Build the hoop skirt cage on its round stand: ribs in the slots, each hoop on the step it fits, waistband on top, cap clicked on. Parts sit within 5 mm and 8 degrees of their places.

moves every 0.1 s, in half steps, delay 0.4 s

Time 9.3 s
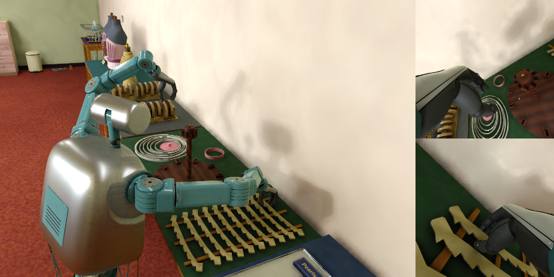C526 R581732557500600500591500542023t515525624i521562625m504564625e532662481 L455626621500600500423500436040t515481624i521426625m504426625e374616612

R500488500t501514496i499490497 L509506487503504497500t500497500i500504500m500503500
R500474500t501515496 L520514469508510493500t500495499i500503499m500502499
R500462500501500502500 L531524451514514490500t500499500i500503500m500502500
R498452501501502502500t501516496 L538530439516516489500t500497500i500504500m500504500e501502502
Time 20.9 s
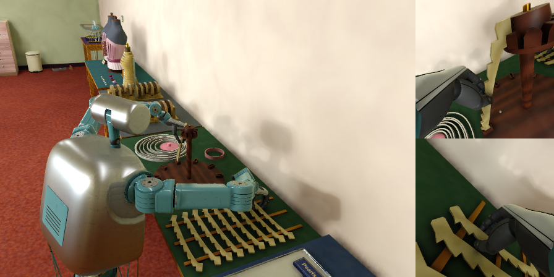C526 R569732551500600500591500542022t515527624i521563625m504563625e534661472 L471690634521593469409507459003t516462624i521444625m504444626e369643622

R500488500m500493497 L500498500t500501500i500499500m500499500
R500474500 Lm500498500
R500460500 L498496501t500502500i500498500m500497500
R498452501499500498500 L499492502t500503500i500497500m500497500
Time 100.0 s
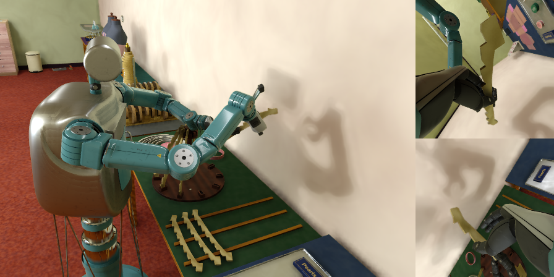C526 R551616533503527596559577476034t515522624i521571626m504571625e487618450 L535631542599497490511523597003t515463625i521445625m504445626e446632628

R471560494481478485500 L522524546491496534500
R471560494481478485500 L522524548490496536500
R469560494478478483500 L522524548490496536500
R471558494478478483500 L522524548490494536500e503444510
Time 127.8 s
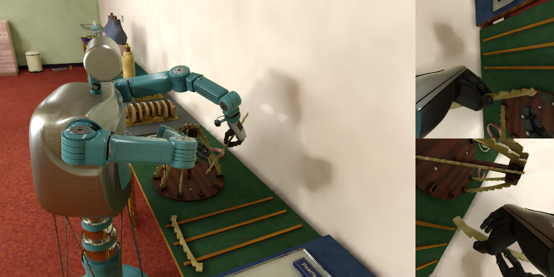C526 R504670550579557479521506598033t515523625i521570625m504570625e485620470 L528654559462581544411455507003t515464624i521445626m505445625e474592590

R476540459520528519500e499522475 L480520537502466485500
R477540459518528520500e498520478 L480520537503464482500
R477542459519526522500e498522471 L480520537503464482500
R477540459521526521500e497520470 L480520539503466482500
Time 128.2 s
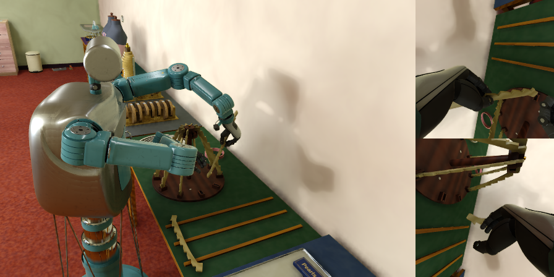C526 R498679541564572475540497592033t515523625i521570625m504570625e485625466 L524658567463585536407466484004t516464624i521445626m505445625e471591598

R475540457520528519500e497518470 L480520539504466484500
R476542459518528520500e497518470 L480520537504464484500
R477542459519528522500e497516468 L480520537503464482500
R477542457519526522500e496510466 L480520537501466483500
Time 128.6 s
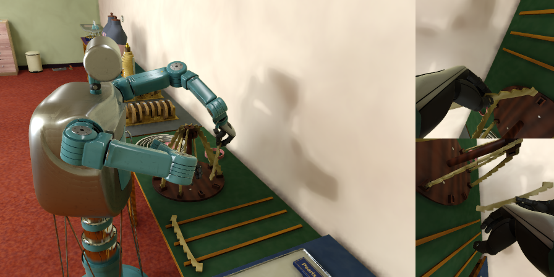C526 R492688532547584475558491581033t515523625i521570625m504570625e484629459 L520663575466589529411479459004t516464624i521445626m505445625e469591604

R477540457520526519500e498506465 L480520537501466483500
R477542457520528519500e499502467 L478522538503466482500
R477544457519528522500e500496471 L478522538504466484500
R477542457519526522500e503486476 L479520535504466484500
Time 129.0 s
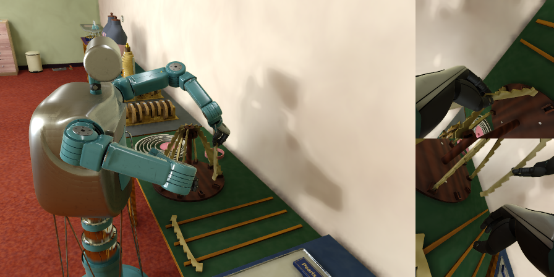C526 R486698523529594480574491566033t515523625i521570625m504570625e483632452 L516667582471593522423490437004t516464624i521445626m505445625e466593609

R477542459518526520500e507476488 L482522532502470487500
R479544463518524518500e511464509 L486526525501476489500
R483546472515518514500e514454542 L492530515502486493500
R490550480509512510500e515452571 L496534507501494496500
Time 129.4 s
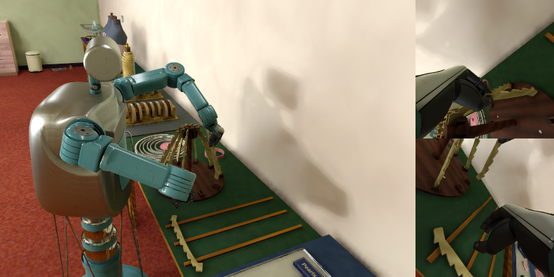C526 R481707514512599490587495549033t515523625i521570625m504570625e483632446 L511672590477596517441501419004t516464624i521445626m505445625e464595613

R497548490e506466584 L499534502
R502542499499504502500e498490563 L500530500500500500500
R501528502 L501520498
R500514500 L499510498
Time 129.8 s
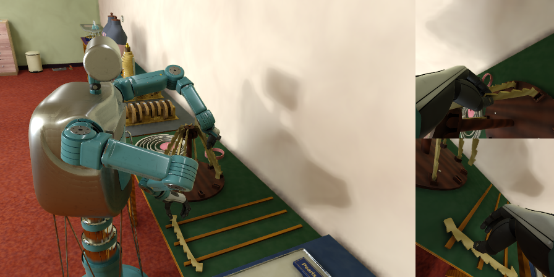C526 R476717508500600500593500536033t515523625i521570625m504570625e486623454 L510678594481597516451505413004t516464624i521445626m505445625e464599614

R500506500
L500502500
hold
hold
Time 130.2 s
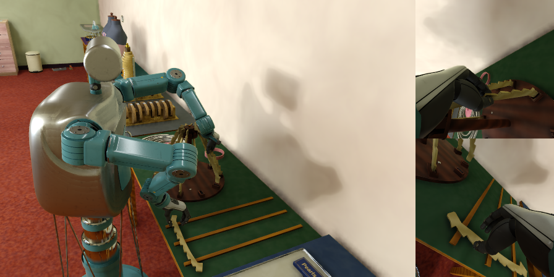C526 R477724508499600499594501535033t515523625i521570625m504570625e486623462 L510683594481597516451505413004t516464624i521445626m505445625e465602613

L500498500
hold
hold
L500498500
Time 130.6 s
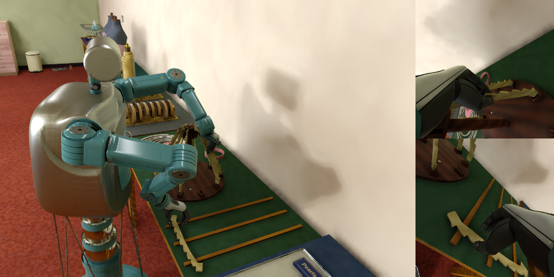C526 R477724508499600499594501535033t515523625i521570625m504570625e486623462 L510683594481597516451505413004t516464624i521445626m505445625e465602613

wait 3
R500502500
R501504502 L500502500
L498504501502502501500
L498506501505504503500
hold
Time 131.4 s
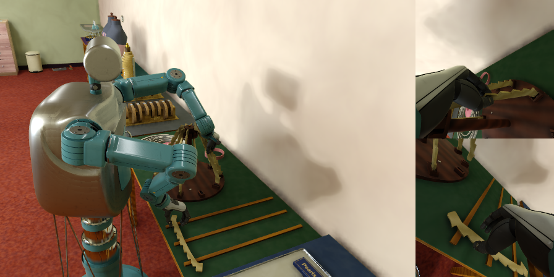C526 R477724508499600499594501535033t515523625i521570625m504570625e486623462 L510683594481597516451505413004t516464624i521445626m505445625e465602613

hold
hold
hold
hold
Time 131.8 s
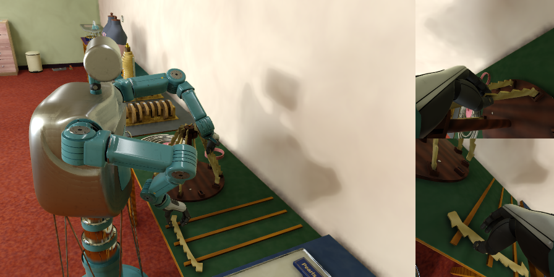C526 R477725508499600499594501535033t515523625i521570625m504570625e485624462 L509684594480596518449506414004t516464624i521445626m505445625e465602613

L500502500
hold
hold
hold
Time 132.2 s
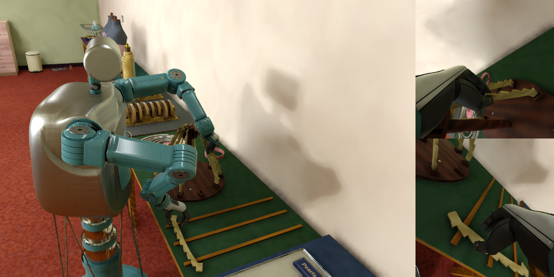C526 R477725508499600499594501535033t515523625i521570625m504570625e485624462 L509684594480596518449506414004t516464624i521445626m505445625e465602613

R499502498498500501500
R499506498e498512492 L500502500502500499500
R500514500496500499500e497520488 L500504500
R502520499492500500500e494524493 L500506500502502499500
R502524499e493524498 L500510500502502499500
